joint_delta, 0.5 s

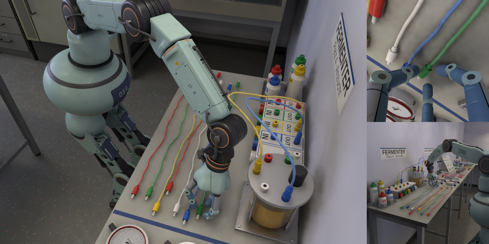R joints 31 62 58 -16 53 -26, 517 -406 25, -12 -26 -96, 99 8 -15, 31, tips 0 -24 146, 20 12 146, -21 12 147. Torso joints 289. Base. Camera 602 -827 756, -23 69 -69, 95 31 -1

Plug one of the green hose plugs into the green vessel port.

R499516493499492504489t500504500i496497500m506497499 B500500500
